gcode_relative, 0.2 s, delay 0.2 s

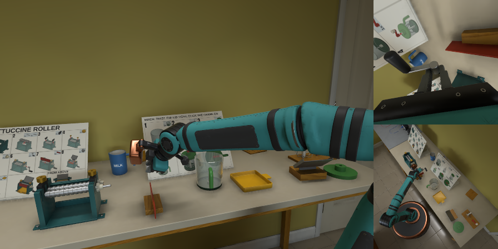R 593 153 127, 75 16 -65, -66 35 -67, 19. Base. Camera -170 430 472, 84 -49 -23, -51 -86 -3

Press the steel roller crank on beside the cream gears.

G91 G1 X-4.2 Y35.4 Z-7.4 A0.5 B0.1 C3.1 S0.0
